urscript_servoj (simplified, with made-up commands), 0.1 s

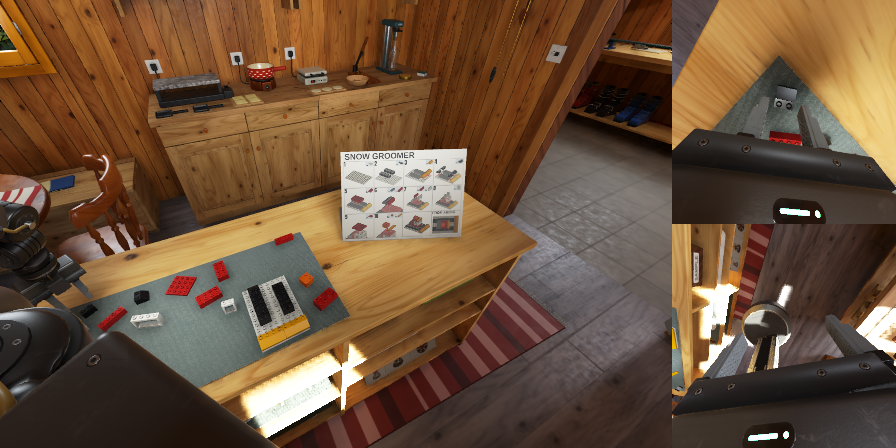R joints 136 41 -119 116 -78 31 159, 459 -306 381, 0 0 -100, 0 -100 0, 110. L joints 80 96 -121 60 -54 20 -33, 159 823 61, 0 0 -100, 100 -4 0, 41. Torso joints 787. Base. Head 28 42. Camera 123 39 690, 66 35 -67, 47 -88 0
right: servoj([2.3691, 0.7078, -2.0834, 2.0164, -1.3624, 0.5454, 2.7813])
right: rq_move(0)
left: servoj([1.3985, 1.6834, -2.1126, 1.0402, -0.9403, 0.3529, -0.5757])
left: rq_move(159)
set_torso([0.787])
set_base([0.000, 0.000, 0.0000])
set_head([0.4882, 0.7320])

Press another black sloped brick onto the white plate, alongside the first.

left: servoj([1.3701, 1.6435, -2.2072, 1.0302, -0.8189, 0.4033, -0.5009])
set_base([0.000, 0.000, 0.0003])
set_head([0.4856, 0.7323])
